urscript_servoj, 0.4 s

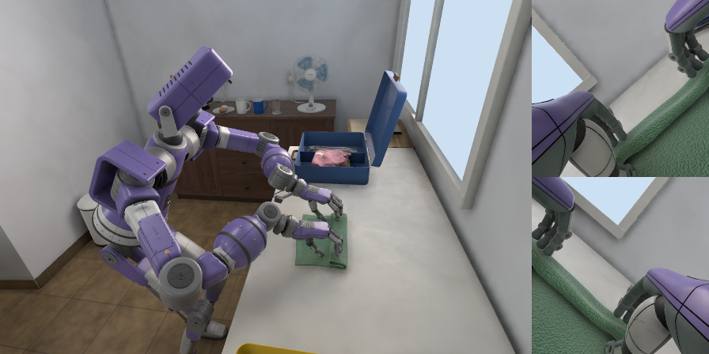R joints 88 42 -71 114 10 -65 65, 607 -94 33, 42 1 -91, 89 18 42, 33, tips 15 23 125, 21 71 126, 4 71 125, -13 70 121. L joints 94 38 -79 113 9 -71 72, 605 67 32, 42 1 -91, -90 15 -42, 33, tips 15 -23 125, 21 -71 125, 4 -70 125, -12 -71 121. Torso joints 341. Base. Camera 631 -801 690, -24 84 -49, 97 23 -7
servoj([1.5446, 0.7408, -1.2400, 1.9833, 0.1696, -1.1338, 1.1344]) # right
rq_move(168) # right
set_thumb([0.015, 0.023, 0.125]) # right
set_index([0.021, 0.071, 0.126]) # right
set_middle([0.004, 0.071, 0.125]) # right
set_ring([-0.013, 0.070, 0.121]) # right
servoj([1.6472, 0.6616, -1.3732, 1.9665, 0.1486, -1.2338, 1.2491]) # left
rq_move(168) # left
set_thumb([0.015, -0.023, 0.125]) # left
set_index([0.021, -0.071, 0.125]) # left
set_middle([0.004, -0.070, 0.125]) # left
set_ring([-0.012, -0.071, 0.121]) # left
set_torso([0.341])
set_base([0.000, 0.000, 0.0000])

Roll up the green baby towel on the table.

servoj([1.5675, 0.7379, -1.2374, 1.9827, 0.2488, -1.1637, 1.1005]) # right
rq_move(169) # right
set_index([0.021, 0.070, 0.125]) # right
servoj([1.6596, 0.6627, -1.3618, 1.9694, 0.2192, -1.2498, 1.2244]) # left
rq_move(169) # left
